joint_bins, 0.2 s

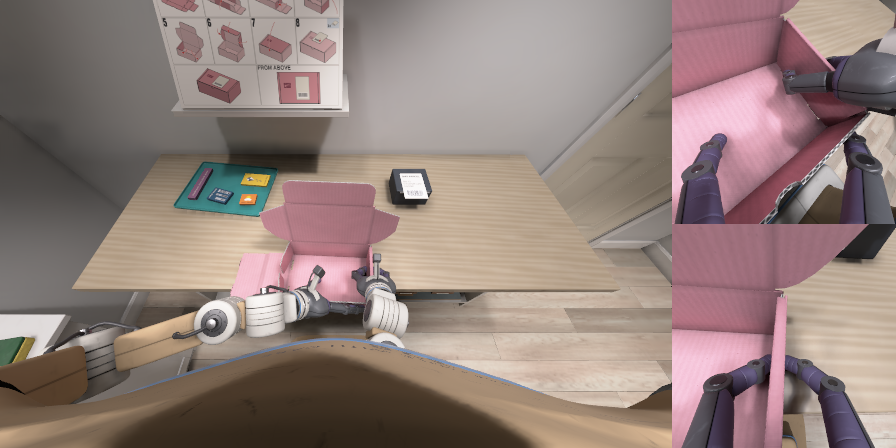R joints -8 -3 -57 100 70 -42 72, 334 -100 862, 69 -4 -73, -4 -100 2, 4, tips 0 -17 144, 0 4 145. L joints 14 26 -70 115 -12 -54 149, 260 -4 877, 37 -55 -75, -58 -76 28, 126, tips 0 74 147, 0 -75 146. Torso joints 615. Base. Head 0 56. Camera 83 1 1473, 56 0 -83, 0 -100 0

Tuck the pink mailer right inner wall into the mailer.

126 131 124 126 122 146 142 15 128 122 130 128 137 132 128 128 128 128 128 128 128 236 128 129 127 128 128 128 128 128 128 128 128 128
